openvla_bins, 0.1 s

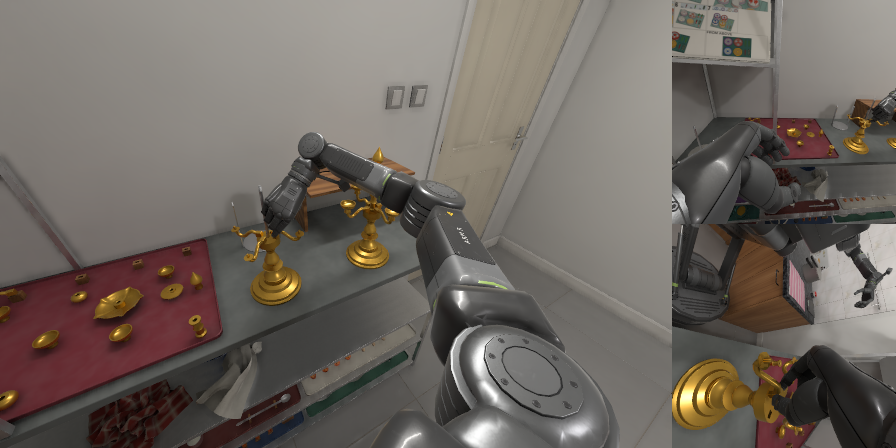R -153 17 635, -50 64 58, -18 57 -80, 0, tips 16 36 124, 16 57 125, 7 45 63, -10 43 56, -22 41 51. L -441 239 21, 41 29 87, 64 58 -50, 40, tips 15 -20 124, 21 -74 125, 4 -74 125, -12 -75 122, -27 -77 109. Base. Head -47 33. Camera 582, 2 -83 -56

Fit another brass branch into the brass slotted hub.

128 129 129 128 128 129 0 128 128 128 128 128 128 128 128 128 128 128 128 128 128 128 128 128 128 128 128 128 105 128 128 128 128 128 128 128 128 128 128 128 128 128 128 128 128 128 128 128 128
